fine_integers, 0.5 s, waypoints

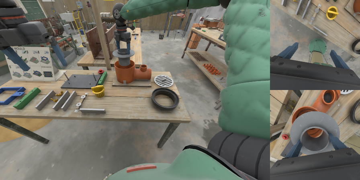R 803 -139 295, 0 0 -100, -84 -55 0, 89. L 519 201 388, 0 0 -100, 0 -100 0, 110. Camera 141 -23 550, 68 -21 -70, -29 -96 0
80330,-13890,29494,27621,-14904,-50,8890,51913,20072,38752,-31408,-13,26,11000

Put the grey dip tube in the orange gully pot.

84945,-15220,20433,27182,-15733,-29,7889,51934,20063,38754,-31403,-13,12,11000
